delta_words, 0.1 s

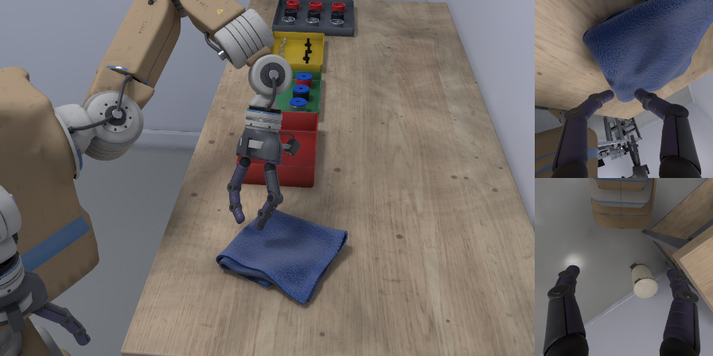R -301 635 487, 0 100 0, 78 0 63, 126, tips 0 -74 146, 0 74 147. L -30 645 791, -14 86 -48, 69 -26 -67, 30, tips 0 24 146, 0 -22 146. Camera 1603, 0 58 81, 100 0 0

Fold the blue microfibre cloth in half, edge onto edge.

R right 0 tipaway 0 L left 3 up 22 away 1 tipaway 3 cw 5 tipright 3 close 1t500499500i500500500
